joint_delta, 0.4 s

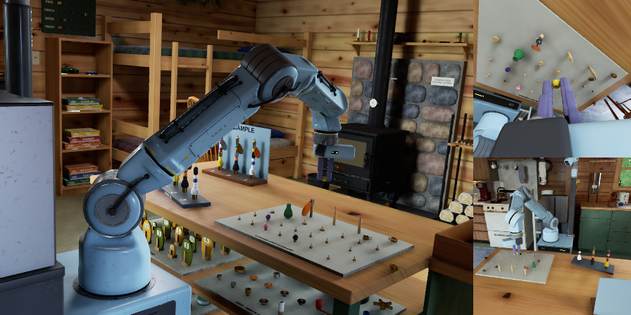R joints 34 44 48 79 -58 84 -52, 636 -75 141, 0 0 -100, 70 -71 0, 12. Torso joints 465. Base. Camera -427 -871 432, 67 72 -19, 74 -67 6

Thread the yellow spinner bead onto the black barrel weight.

R436414506610568447858498 T499 B500500500
